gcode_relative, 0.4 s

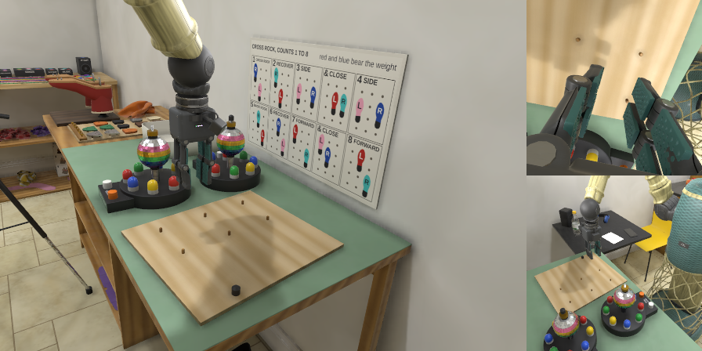R 614 -272 995, 0 1 -100, -99 13 0, 35. Camera 214 -872 1305, 66 64 -39, 71 -70 5

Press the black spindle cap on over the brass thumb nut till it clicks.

G91 G1 X-19.0 Y-85.1 Z-36.4 A-0.2 B-0.4 C15.7 S34.7
